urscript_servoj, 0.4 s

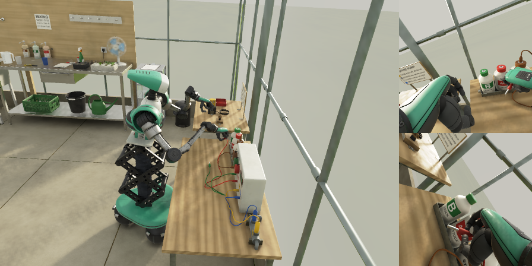R joints 49 24 -40 105 24 -66 6, 607 -37 126, 41 -2 -91, 73 60 31, 1, tips 18 35 105, 19 58 107, 6 45 63, -10 42 56, -22 42 51. L joints 53 29 -22 137 27 -114 64, 470 133 272, 27 -25 -93, -93 -30 -19, 14, tips 18 -26 106, 17 -67 108, 7 -43 74, -10 -40 66, -22 -39 59. Torso joints 219. Base. Camera 430 -1877 1111, -1 89 -45, 100 3 5
servoj([0.8544, 0.4128, -0.6935, 1.8355, 0.4223, -1.1440, 0.1071]) # right
rq_move(251) # right
set_thumb([0.018, 0.035, 0.105]) # right
set_index([0.019, 0.058, 0.107]) # right
set_middle([0.006, 0.045, 0.063]) # right
set_ring([-0.010, 0.042, 0.056]) # right
set_little([-0.022, 0.042, 0.051]) # right
servoj([0.9177, 0.5097, -0.3889, 2.3964, 0.4731, -1.9984, 1.1106]) # left
rq_move(218) # left
set_thumb([0.018, -0.026, 0.106]) # left
set_index([0.017, -0.067, 0.108]) # left
set_middle([0.007, -0.043, 0.074]) # left
set_ring([-0.010, -0.040, 0.066]) # left
set_little([-0.022, -0.039, 0.059]) # left
set_torso([0.219])
set_base([0.000, 0.000, 0.0000])

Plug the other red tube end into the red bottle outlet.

servoj([1.0669, 0.4839, -0.8141, 1.7341, 0.5665, -0.9082, -0.4002]) # right
rq_move(255) # right
set_thumb([0.023, 0.064, 0.082]) # right
set_index([0.026, 0.031, 0.084]) # right
set_middle([0.006, 0.045, 0.062]) # right
set_ring([-0.011, 0.042, 0.056]) # right
set_little([-0.021, 0.041, 0.051]) # right
set_thumb([0.018, -0.027, 0.106]) # left
set_index([0.018, -0.067, 0.108]) # left
set_little([-0.021, -0.039, 0.059]) # left
set_base([0.000, 0.000, 0.0005])
